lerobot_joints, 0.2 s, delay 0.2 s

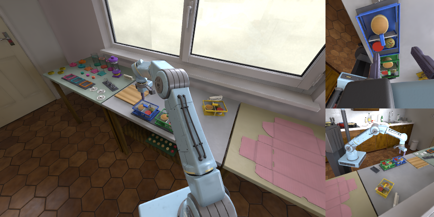R joints 0 49 12 63 -33 82 -52, 702 66 950, 1 1 -100, 65 -76 0, 64. Torso joints 468. Base. Head -18 42. Camera 19 159 1463, 71 -23 -67, -31 -95 0
{"j1.pos": 0.2, "j2.pos": 48.6, "j3.pos": 12.5, "j4.pos": 62.9, "j5.pos": -33.1, "j6.pos": 81.6, "j7.pos": -52.0, "grip.pos": 89, "t1.pos": 468.2, "forward.pos": 0.0, "left.pos": 0.0, "turn_left.pos": 0.0, "pan.pos": -18.0, "tilt.pos": 42.0}

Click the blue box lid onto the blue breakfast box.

{"j1.pos": -0.2, "j2.pos": 47.4, "j3.pos": 12.1, "j4.pos": 59.9, "j5.pos": -34.4, "j6.pos": 87.0, "j7.pos": -54.7, "grip.pos": 100, "t1.pos": 468.1, "forward.pos": 0.0, "left.pos": 0.0, "turn_left.pos": 0.0, "pan.pos": -18.0, "tilt.pos": 42.0}
